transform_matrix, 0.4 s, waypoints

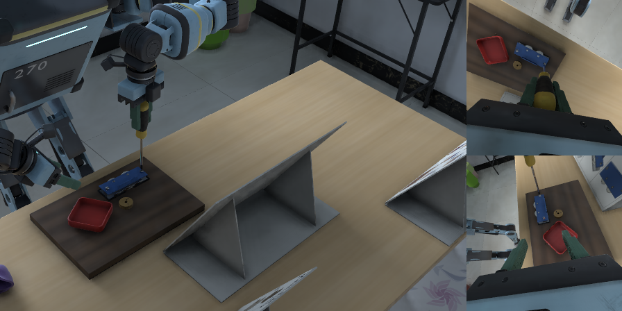R 453 -179 926, 0 70 -71, 100 0 0, 70. L 453 37 979, 0 -1 -100, -22 98 -1, 29. Base. Camera 1439 -730 1895, -52 58 -63, 70 71 8
right matrix: -0.001 1.000 0.003 0.453 0.715 -0.001 0.699 -0.179 0.699 0.003 -0.715 0.926; gripper: 0.070
left matrix: -0.975 -0.221 0.004 0.453 -0.221 0.975 -0.012 0.037 -0.001 -0.013 -1.000 0.979; gripper: 0.029
base: 0.000 0.000 0.000

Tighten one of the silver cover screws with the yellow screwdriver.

right matrix: -0.001 1.000 0.002 0.453 0.715 -0.001 0.699 -0.179 0.699 0.002 -0.715 0.925
left matrix: -0.420 -0.908 0.008 0.453 -0.908 0.420 -0.010 0.037 0.006 -0.011 -1.000 0.979; gripper: 0.000
